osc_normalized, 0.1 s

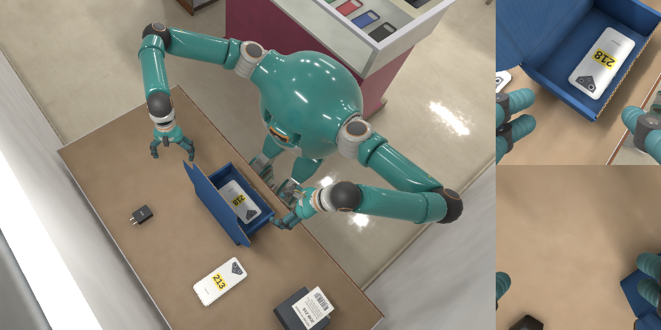R 501 -183 112, 6 14 -99, -67 74 6, 101, tips 0 -63 146, 12 53 147, -12 56 147. L 426 210 196, 24 -51 -83, -91 -42 0, 68, tips 0 43 146, 12 -42 147, -12 -42 147. Base. Camera 786 335 1134, -37 -27 -89, -68 73 6

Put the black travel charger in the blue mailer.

[0.142, 0.000, -0.017, 0.005, -0.032, 0.147, -0.42, 0.000, 0.019, 0.001, 0.000, 0.000, 0.000, 0.000, -0.011, 0.000, 0.000, 0.000, 0.000, 0.000, 0.000, 0.000, -0.08, 0.000, 0.000, 0.000, 0.000, 0.000, 0.000, 0.000, 0.000, 0.000, 0.000, 0.000, 0.000]
